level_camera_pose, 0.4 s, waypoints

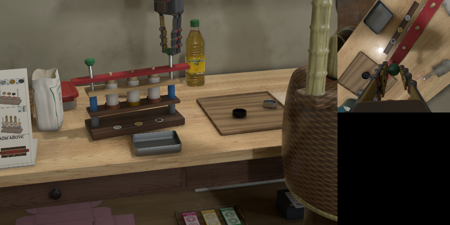R -8 471 1700, 0 100 -1, -82 1 57, 32. Camera 742, -1 39 92, 100 3 0
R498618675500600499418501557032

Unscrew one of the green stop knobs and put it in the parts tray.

R498618675501600499406500465022
